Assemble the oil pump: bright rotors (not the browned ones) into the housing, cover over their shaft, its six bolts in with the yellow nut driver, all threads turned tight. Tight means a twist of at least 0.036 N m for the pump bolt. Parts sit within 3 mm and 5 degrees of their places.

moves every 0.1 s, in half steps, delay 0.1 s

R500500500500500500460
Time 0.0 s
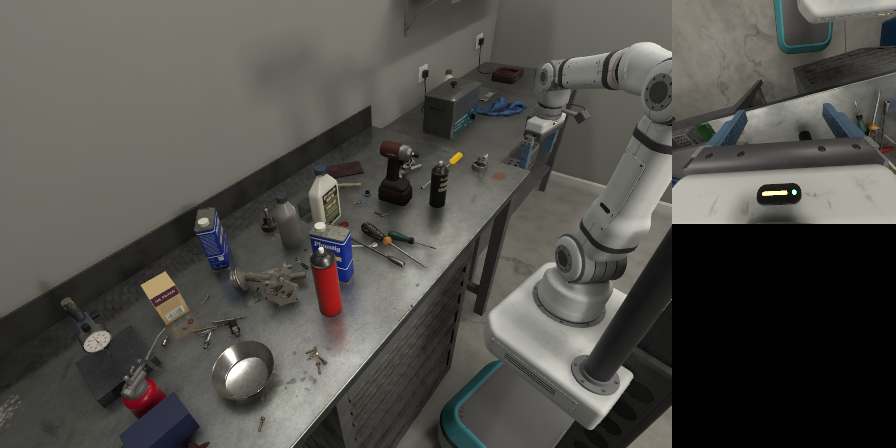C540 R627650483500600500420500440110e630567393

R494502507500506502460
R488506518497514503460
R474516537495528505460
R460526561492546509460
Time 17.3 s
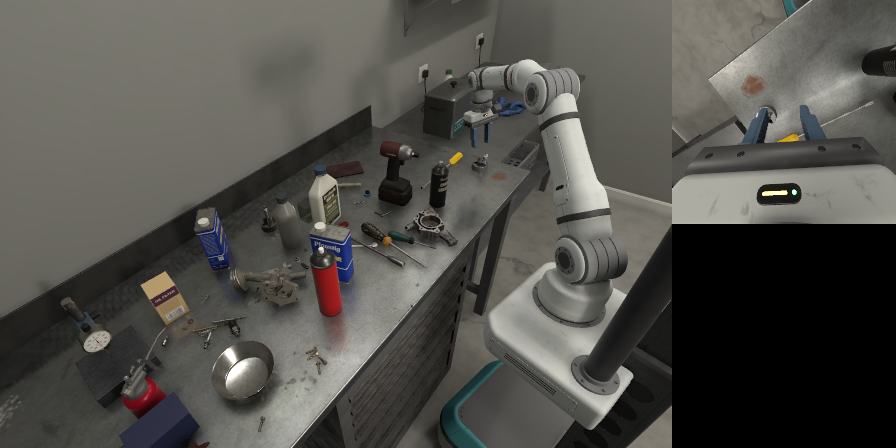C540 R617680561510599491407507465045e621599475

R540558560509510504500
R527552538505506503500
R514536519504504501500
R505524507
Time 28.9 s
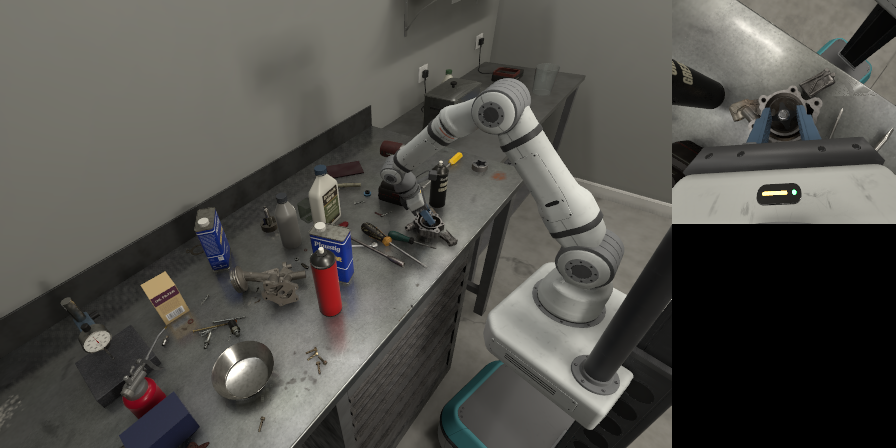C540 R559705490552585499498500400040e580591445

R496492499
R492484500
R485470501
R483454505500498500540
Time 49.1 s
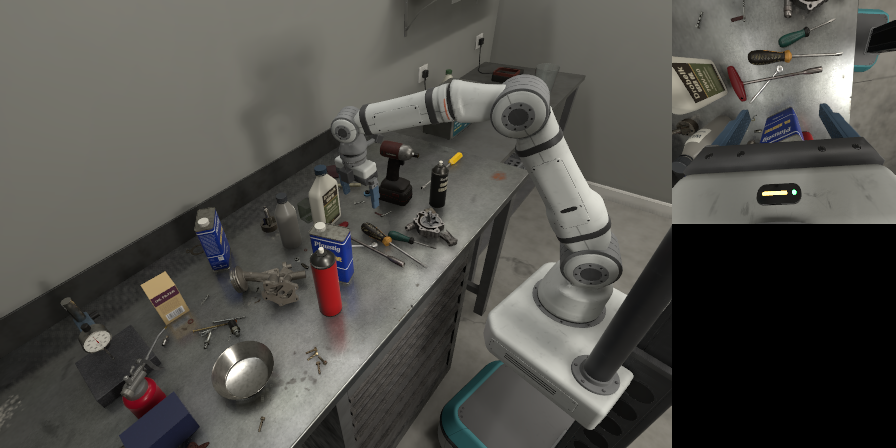C540 R498660462506600505573499432101e579583423

R372500436493442521500
R371500434493442521500
R373502434493440521500
R376504437495442522500
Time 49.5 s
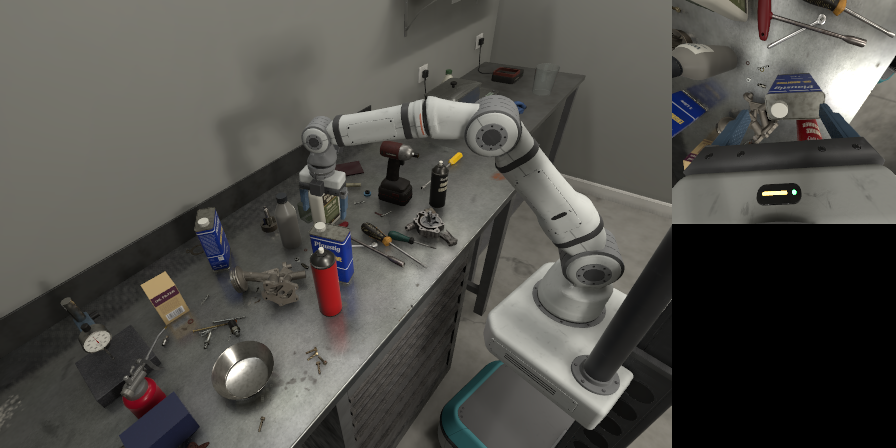C540 R472660449492600500594508466101e566592421

R385510443495446522500
R399524448494452517500
R422552461495464513500
R443580471498474512500
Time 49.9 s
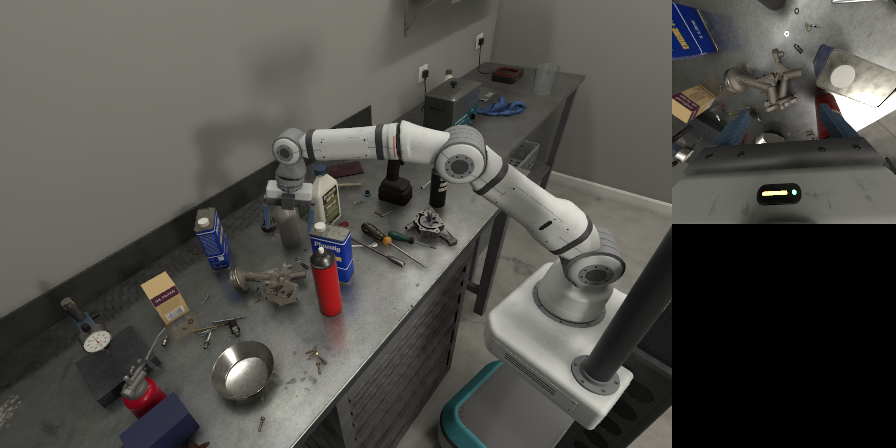C540 R449662437480598491598520503101e552607420

R463602482498484508500
R478612489499490506500
R485604495
R489582496500496502500
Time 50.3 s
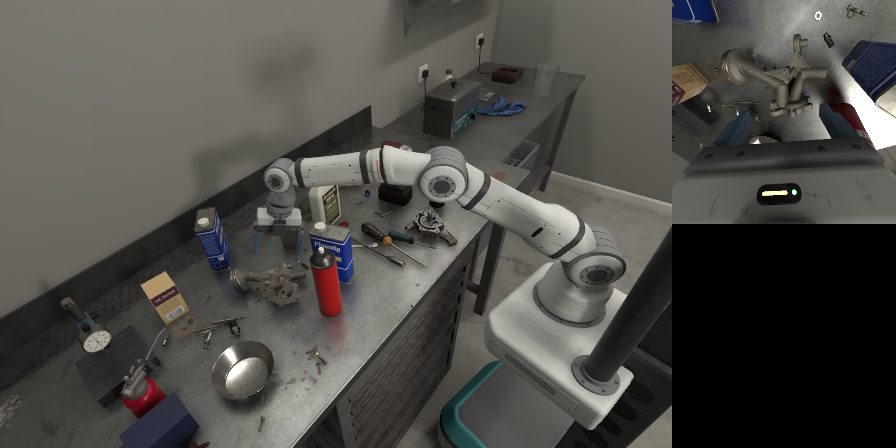C540 R440684433477596487595525517101e544617420

R493552496
R497530497
R498512500
hold
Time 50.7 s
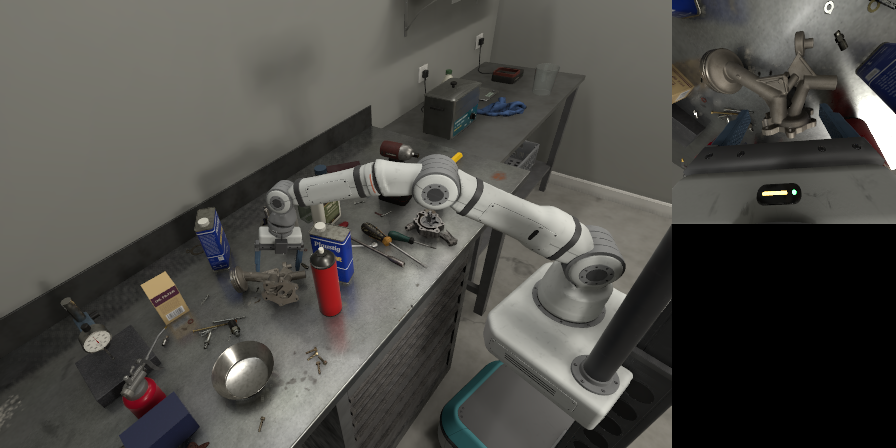C540 R439694432476596486595526518101e542620420

R500500500
hold
hold
hold
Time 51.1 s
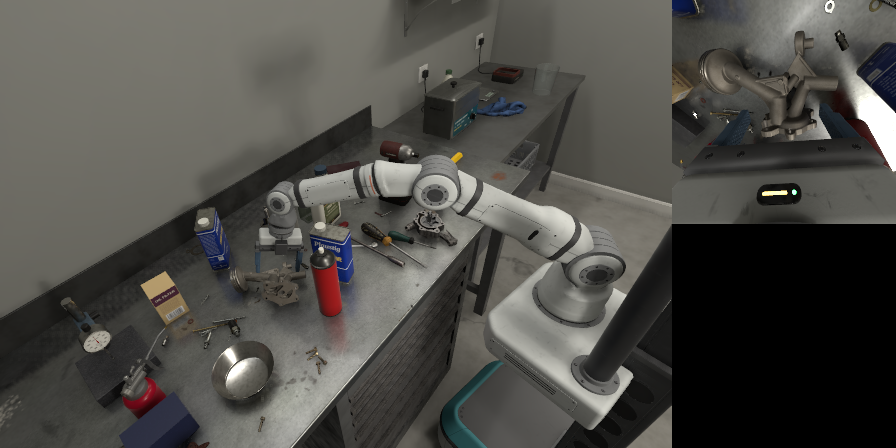C540 R439694432476596486595526518101e542621420

hold
R499508496
R498518491
R494534489
R492544488500498502500
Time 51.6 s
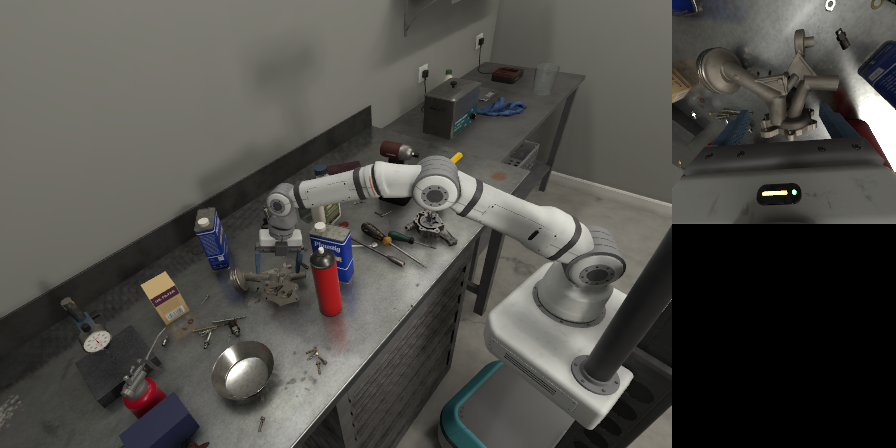C540 R438696431476596486595526518101e542621420

R490552490
R488552491
R489538494
R493522496
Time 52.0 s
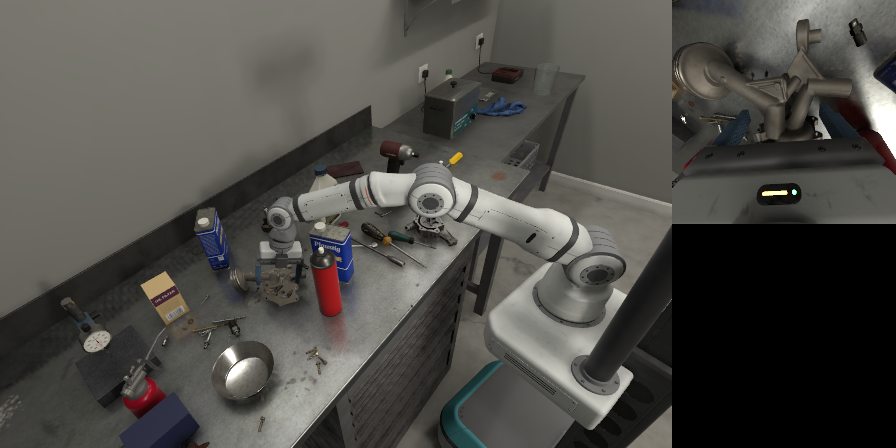C540 R436705429476596486595526519101e539626420

R498508500
hold
hold
R500498500500502500460
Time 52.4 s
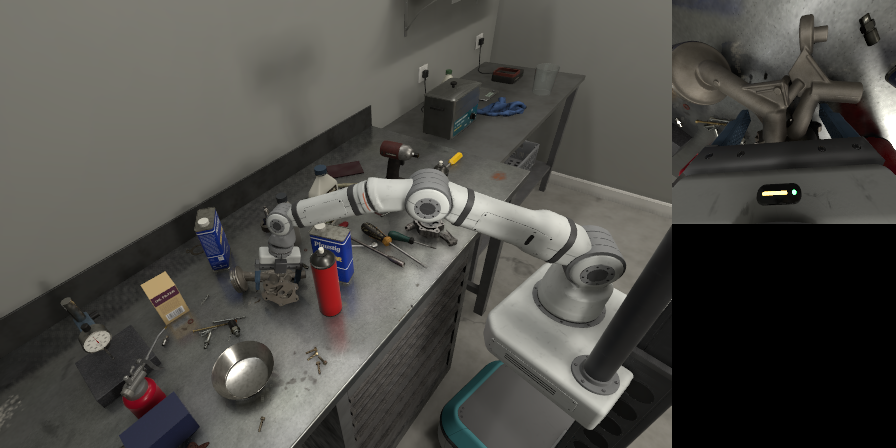C540 R436709429476596486595527519101e538628419

R500498500500500500460
R500500500502500500460
R502500500500500500460
R500498500500500500460
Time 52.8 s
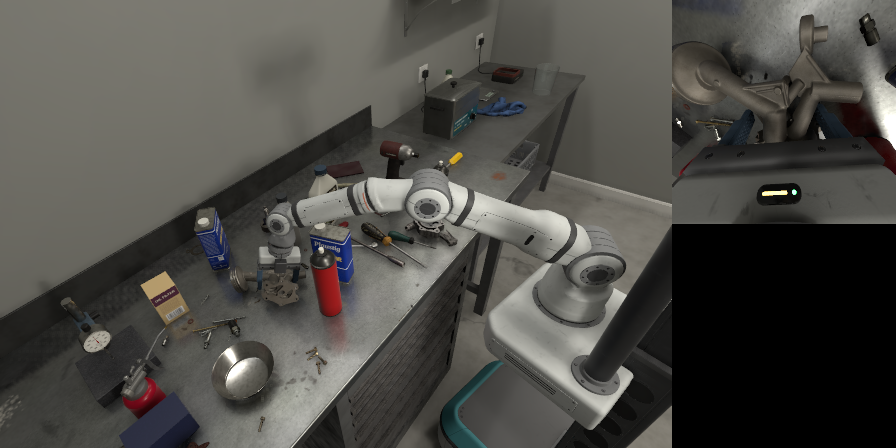C540 R436709429476596487595527519082e539628419

R500498502500500500490
R500500502500500500490
R500500500502500500490
R500500500502500500490
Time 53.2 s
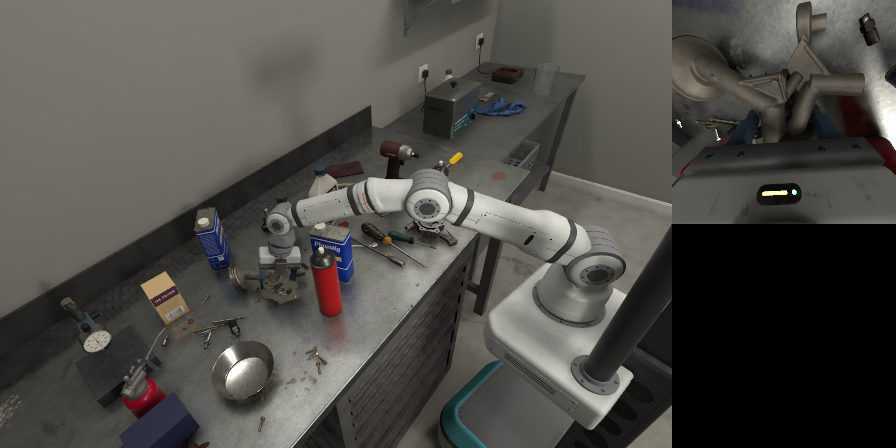C540 R436708429476596486595526519074e538629419

hold
hold
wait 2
R502494500
R502484500
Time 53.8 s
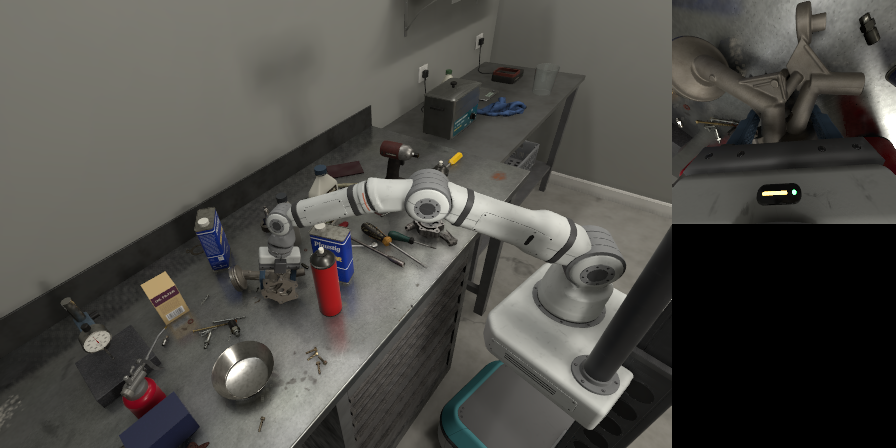C540 R435708429476596486595526518073e538629419

R500470500
R498458500
R500460500
R502468500
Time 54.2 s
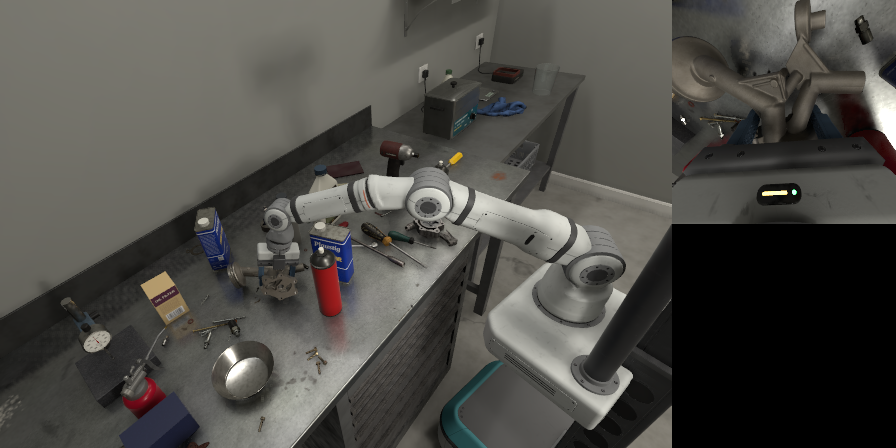C540 R436704429477596486595526519073e539627419

hold
R500490500
hold
hold
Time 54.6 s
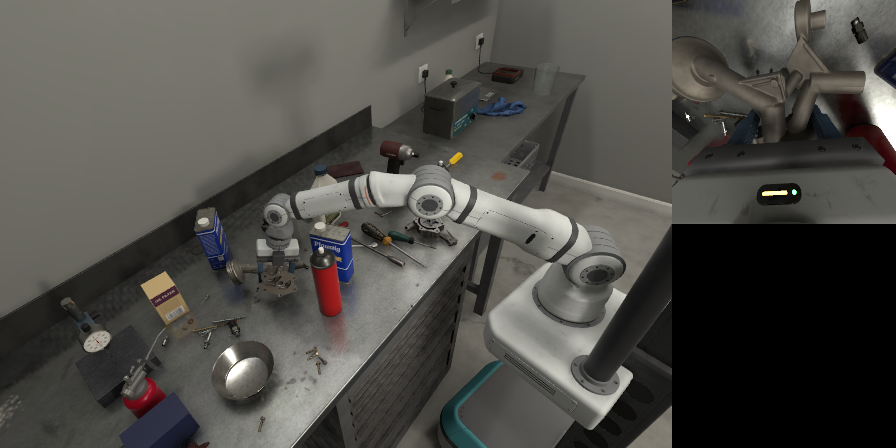C540 R436701429477596486595526519073e539626419

R500496500501500504500
hold
hold
hold
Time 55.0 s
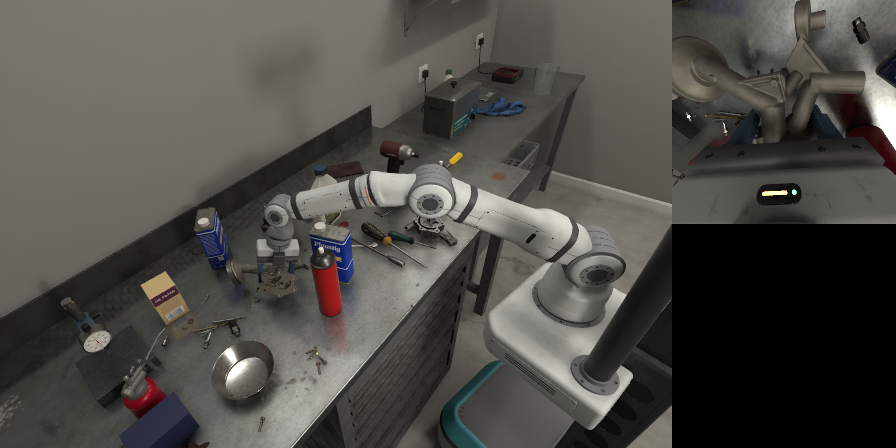C540 R436701429476596487595527519073e540625419

hold
hold
R500492502
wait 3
R505484505
R508468512
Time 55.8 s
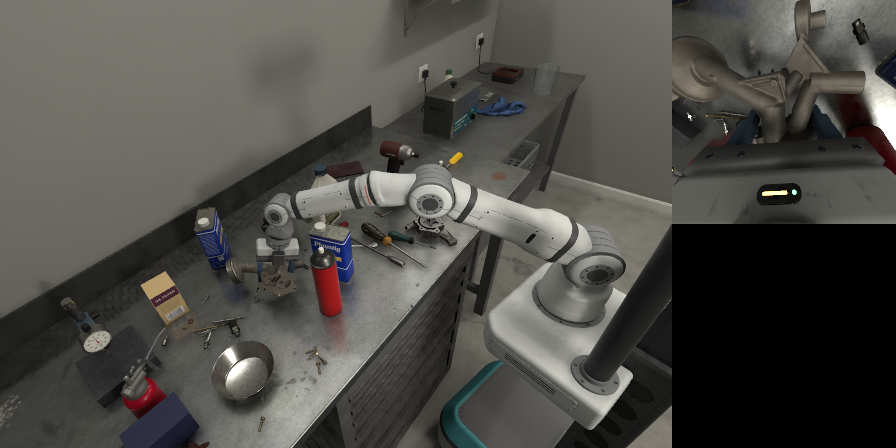C540 R435701429476596487594527519073e540625419

R513440523
R517416534
R521394543
R526380551
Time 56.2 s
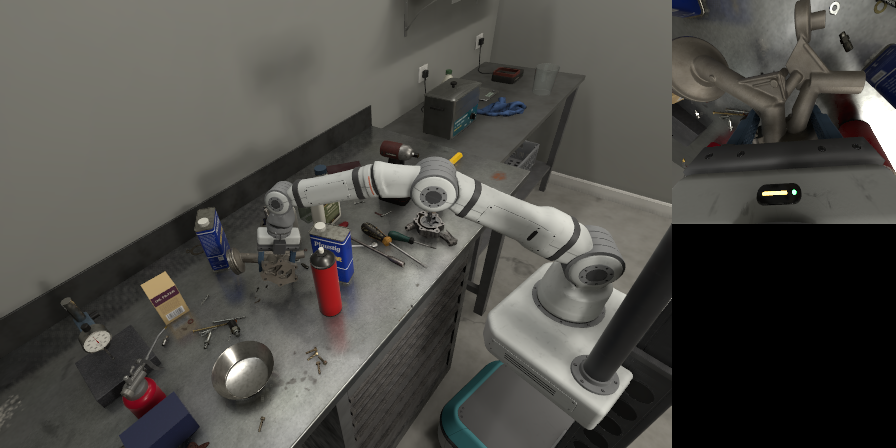C540 R438691433476596486595527519073e542621421

R528374553
R528374553
R528380553498504502500
R530390549493510503500
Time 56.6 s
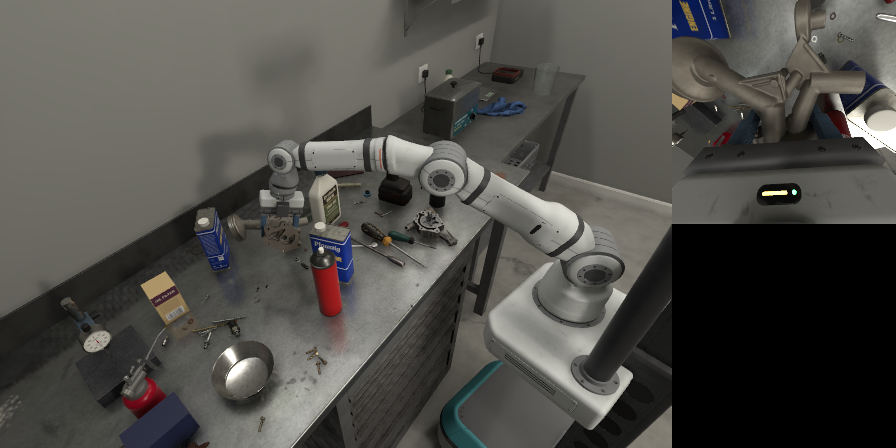C540 R443667443475596487594527519073e547614425

R536410544485522501500
R541430539476534499500
R544456534464548496500
R547470530454558496500
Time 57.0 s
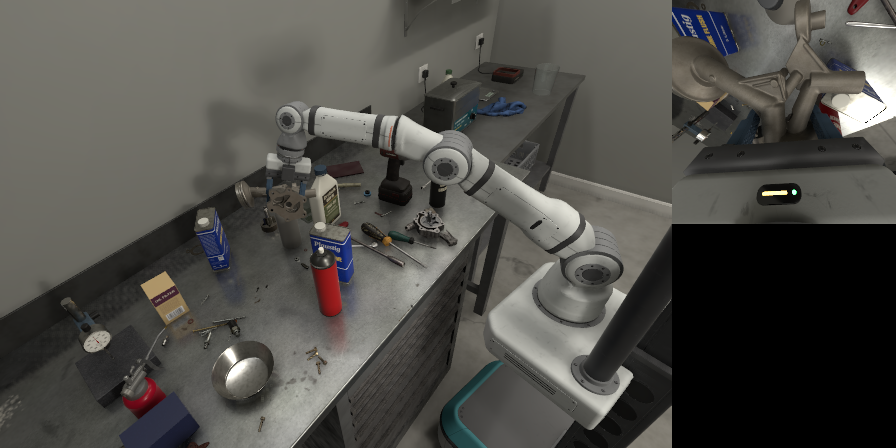C540 R450649452474594481596527502072e551611431

R551478527450562494500
R551478527451562492500
R549480527449562489500
R547480528449562489500
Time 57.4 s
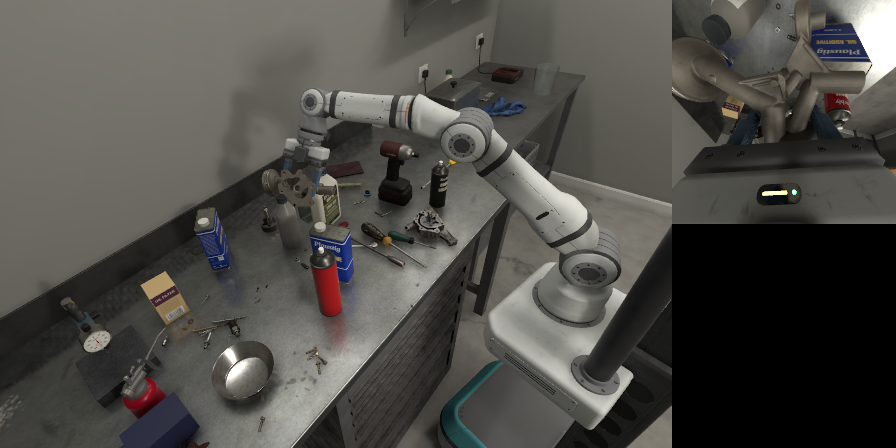C540 R461645459464585460585512450072e565599438

R547480528450562487500
R547478528448560487500
R547480528446558484500
R547480530446558484500
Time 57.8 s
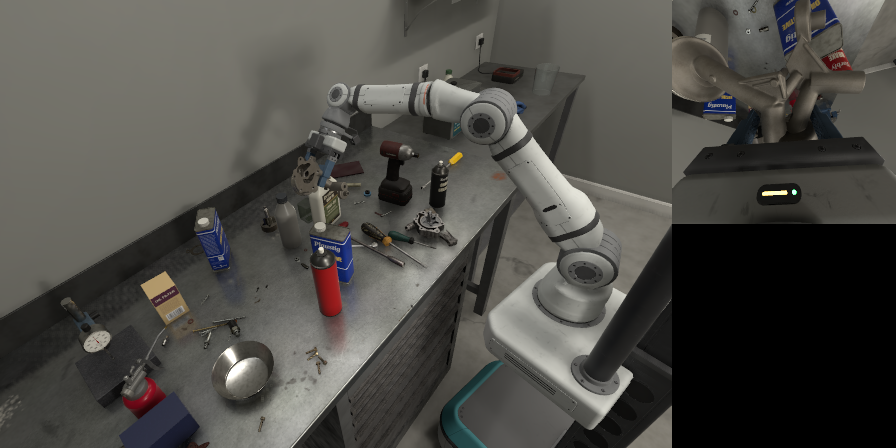C540 R470641464451571449556480419072e576591441

R545480530446558484500
R545478530444556484500
R544480532442554484500
R542480533442552484500
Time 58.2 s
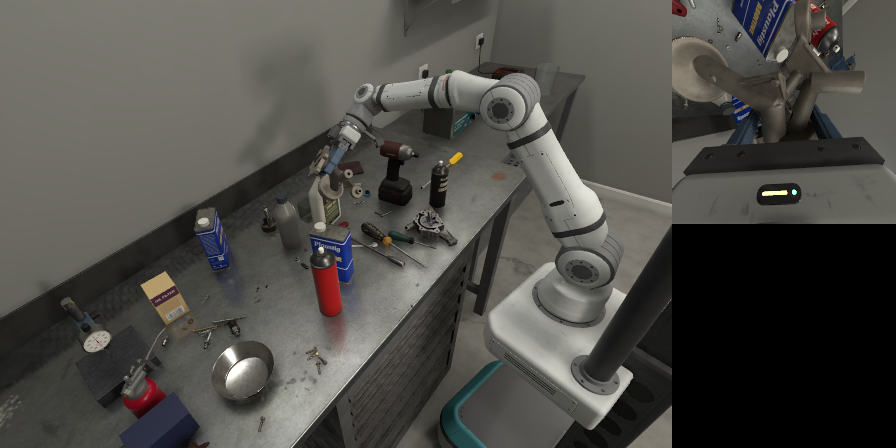C540 R478638469439558446522447418072e584587441

R542480531440552483500
R545480530438550483500
R544480532438550485500
R544482534437550487500
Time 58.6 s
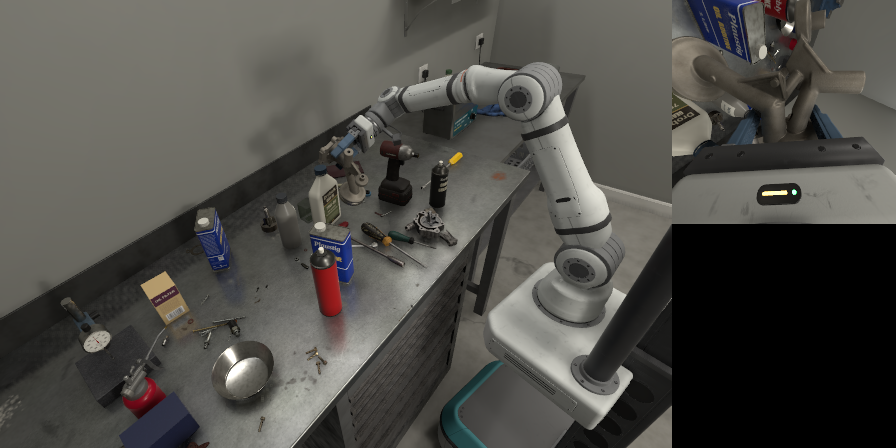C540 R487635476425542450488416447072e593582441

R544482534435548488500
R544482534433546488500
R544482536433546490500
R542482535432546492500
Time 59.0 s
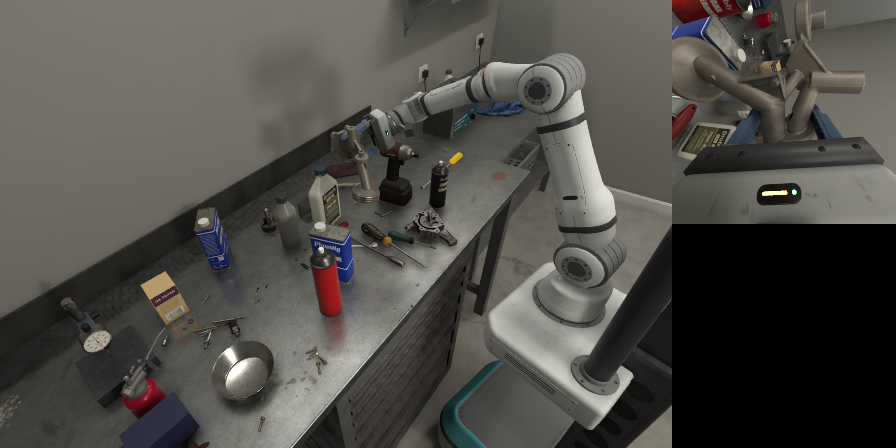C540 R495631483412528462471404496072e601578438

R544482536432544494500
R544482534429544495500
R545484536429544499500
R545484536428542501500
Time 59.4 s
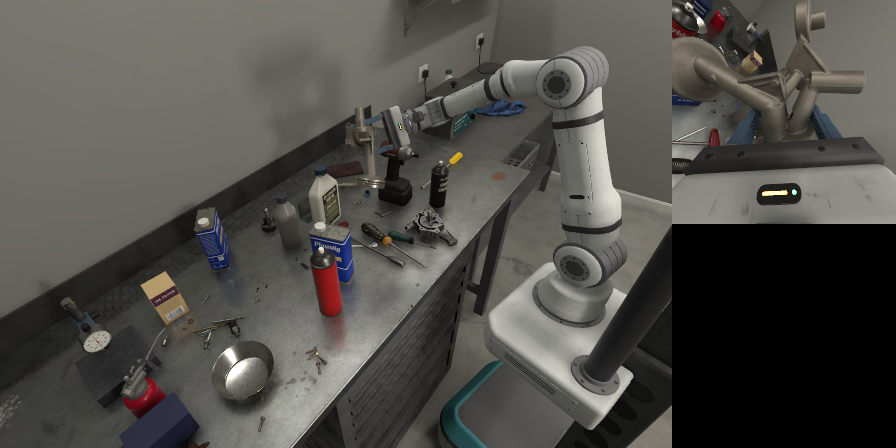C540 R504628490404518480474417550072e608574433

R547486539429540505500
R550488543429542507500
R561492552430542512500
R571496558433538516500
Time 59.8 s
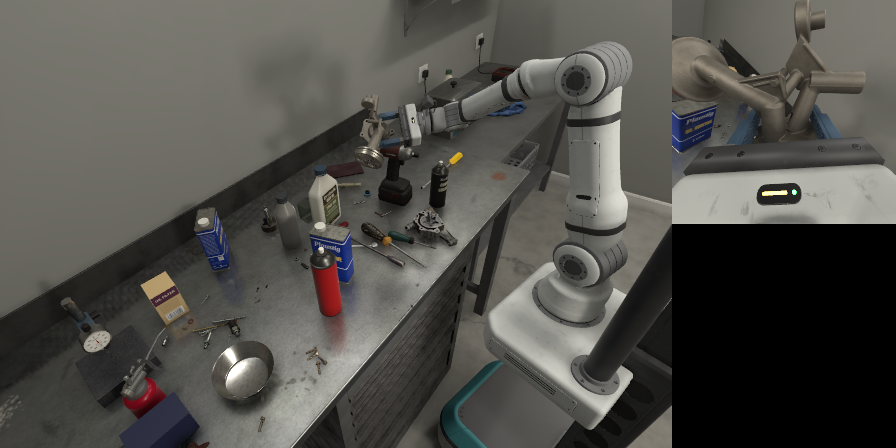C540 R514626499401510503498452588072e614572428

R576504565441534518500
R573506562451530518500
R556504547464522515500
R537502530478514510500
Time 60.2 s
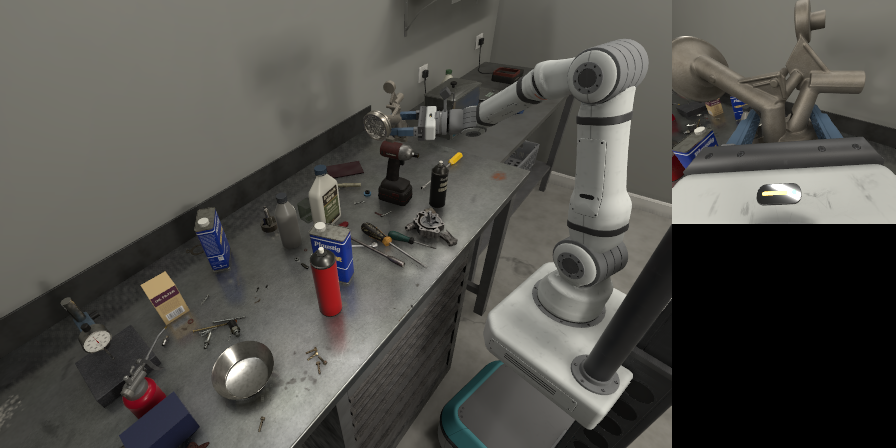C540 R528627511403504525525494597072e618571426

R515500515491506506500
R505498505497502503500
hold
hold
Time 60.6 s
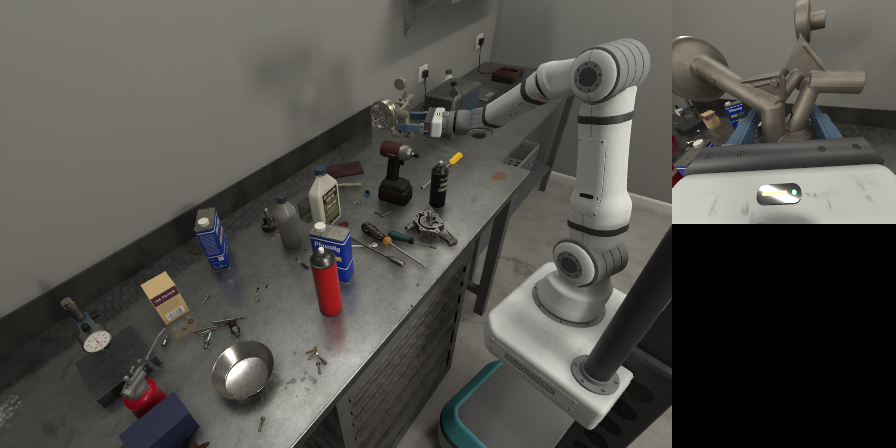C540 R533627515405502531531505595072e619571427

hold
B497500500
R500498500498500502500 B488500500
B475500500
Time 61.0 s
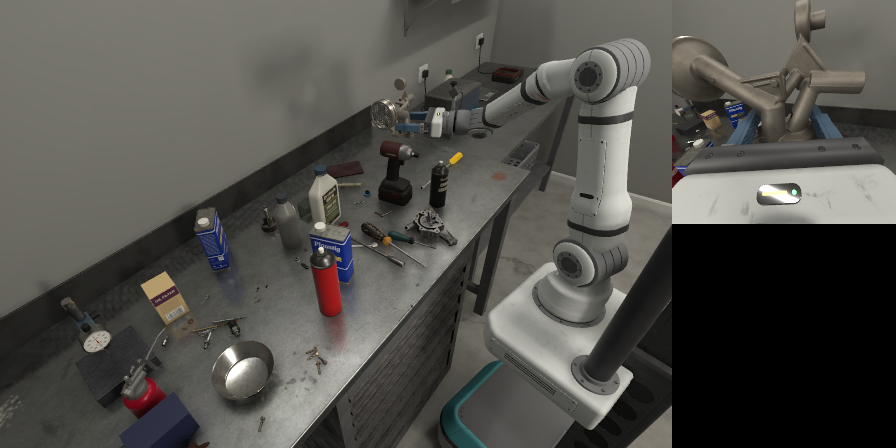C540 R533628515405502531531505595072e620571426

B463500500
B455500500
B452500500
B454500500
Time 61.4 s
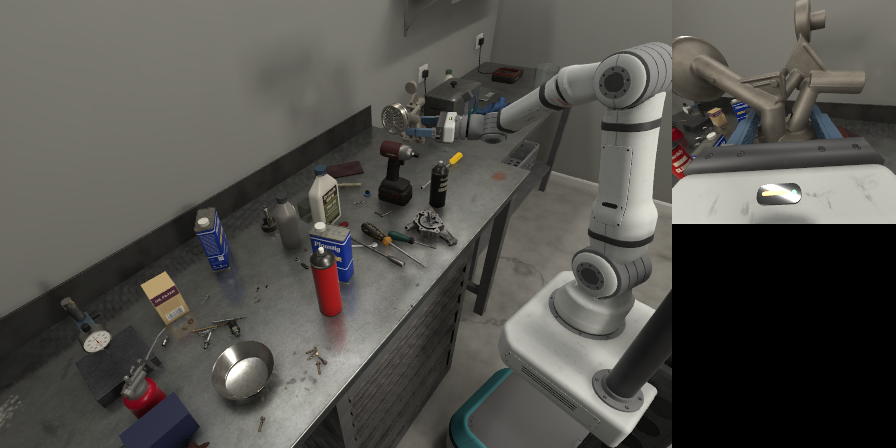C540 R543627502405502531531505595072e630571412

B460500500
B470500500
B483500500
hold
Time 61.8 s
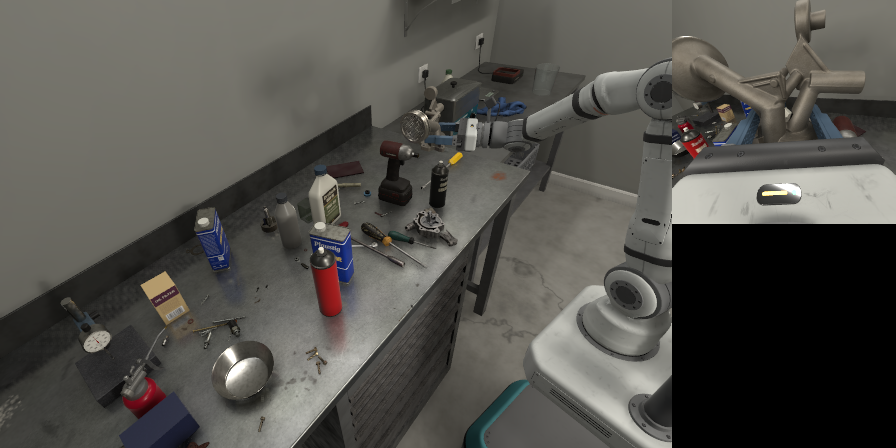C540 R552627490405502531531505595072e637571403

hold
hold
hold
hold
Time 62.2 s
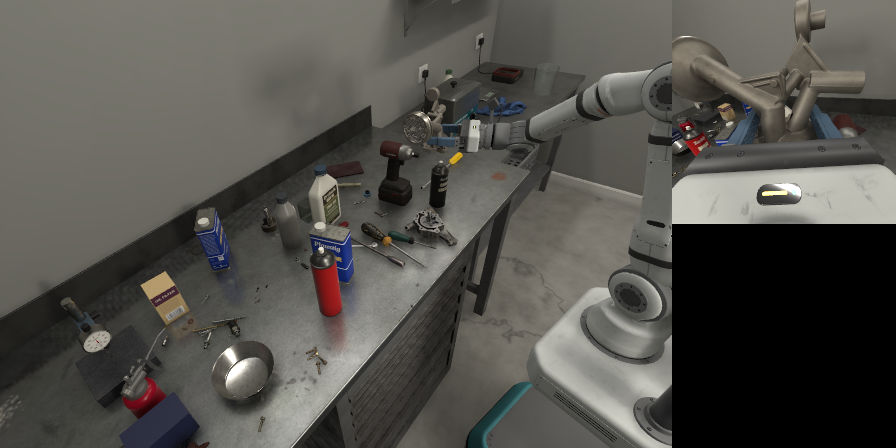C540 R552627490405502531531505595072e638571402

hold
R500500500
R500504498
R500510498
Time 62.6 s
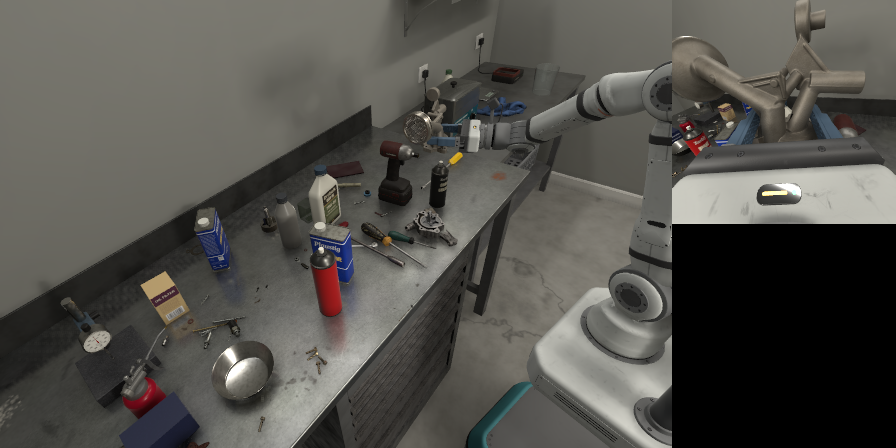C540 R552628490405502531531505595072e638571403

R502516498
R502522498
R502526498
R500526500
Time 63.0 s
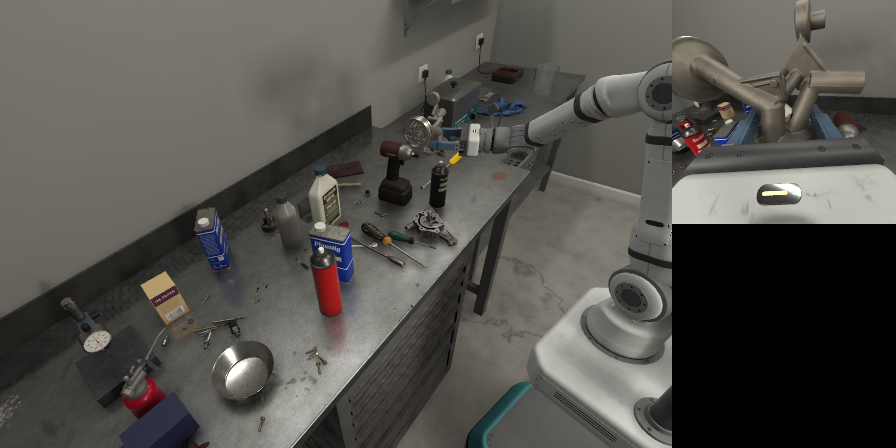C540 R552631490405502531531505595072e637571404

R500526500
R500526498
R500528498
R500526498
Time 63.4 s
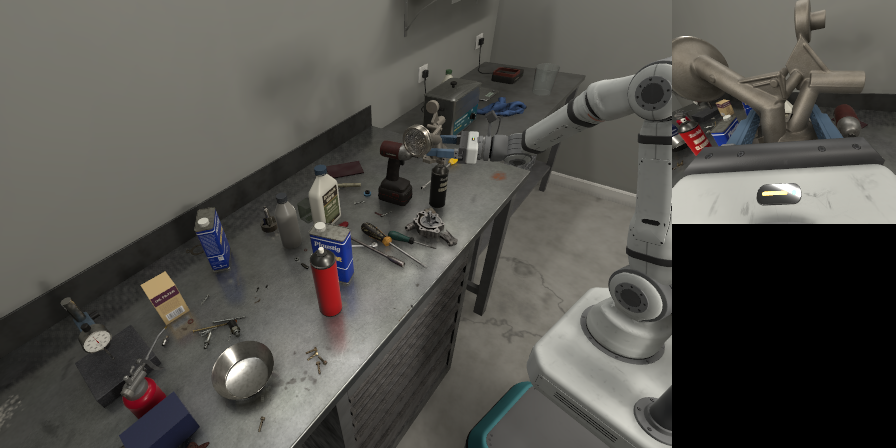C540 R552637490405502531531505595072e635573408

R502526498
R502526498
R502526500
R500526500
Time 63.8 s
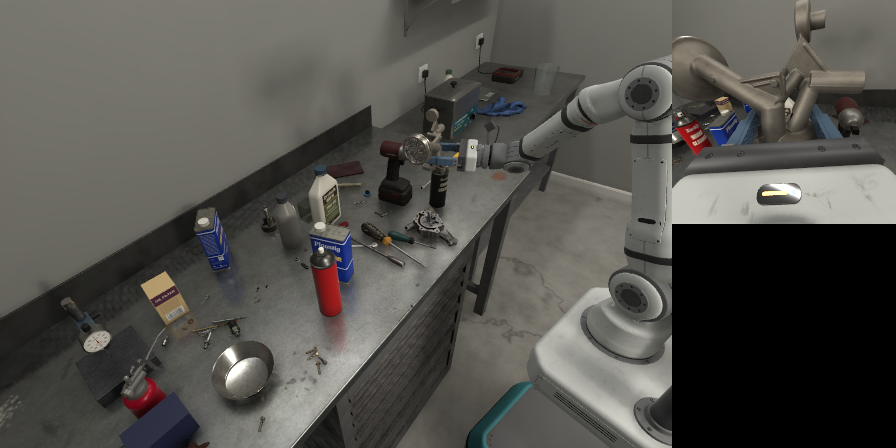C540 R552643490405502531531505595072e634574412

R500528498
R500526498
R502526498
R502526498
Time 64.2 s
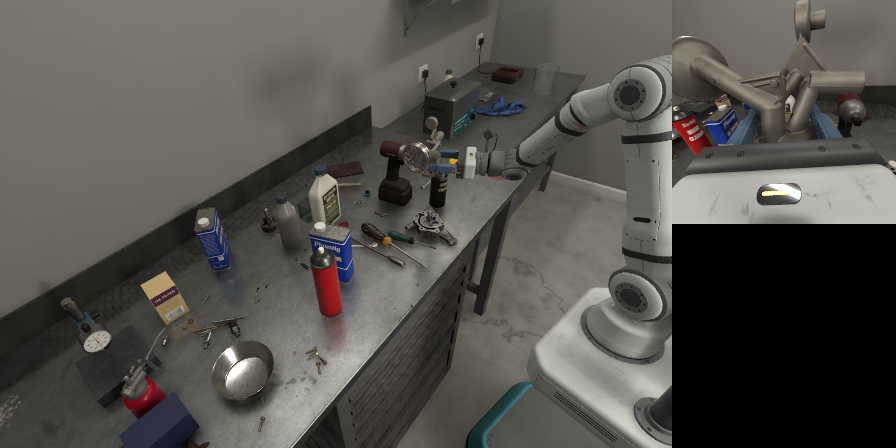C540 R552650490405502531531505595072e631577417

R500526498
R500526498
R500528500
R502526500
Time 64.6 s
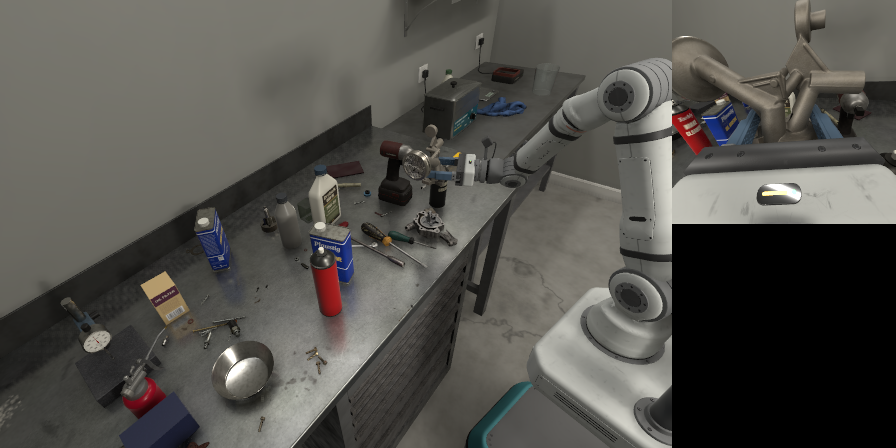C540 R552655490405502531531505595072e630578420

R500526498
R500526498
R500528498
R500526500
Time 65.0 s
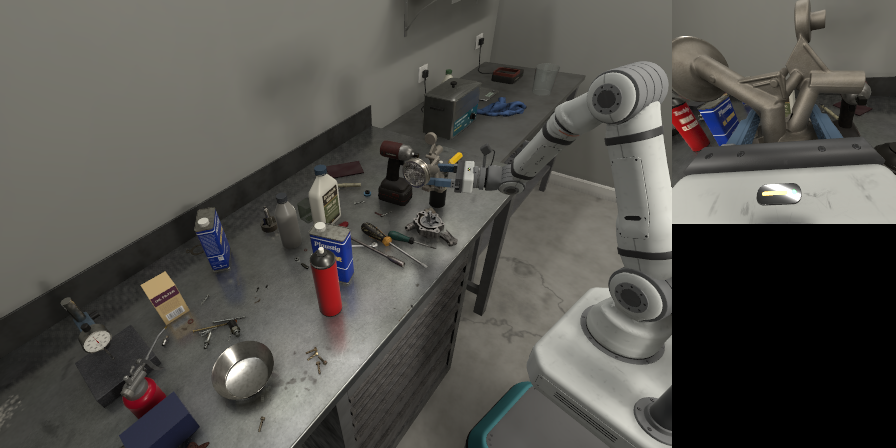C540 R552661490405502531531505595072e628581424

R502526498
R500526498
R502526498
R500526498
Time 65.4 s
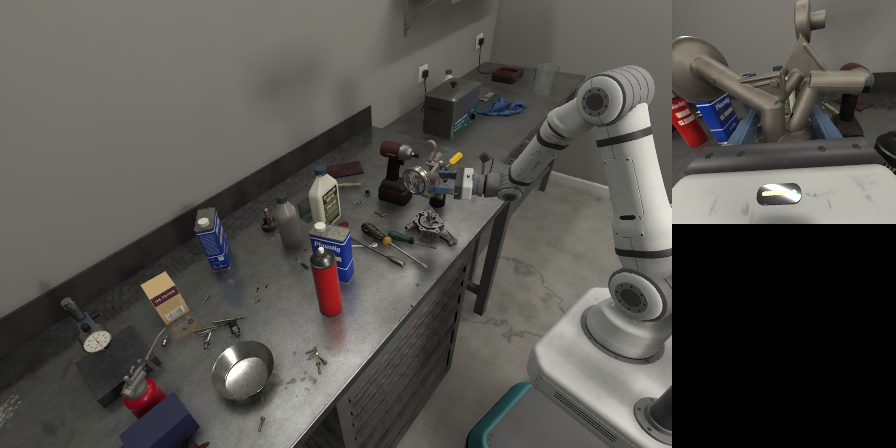C540 R553667490405502531531505595072e626584429

R500526498
R500528498
R500526498
R502526500
